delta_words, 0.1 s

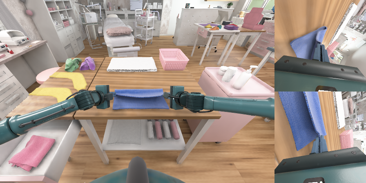R 163 414 462, -29 54 79, -1 -83 56, 3. L -134 410 462, 32 54 78, -2 -82 57, 3. Base. Head 0 40. Camera 1280, 0 64 77, 100 0 0

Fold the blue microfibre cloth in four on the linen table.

R left 1 down 10 near 13 tipaway 1 close 3 L down 9 near 13 tipaway 1 close 2 B500500500
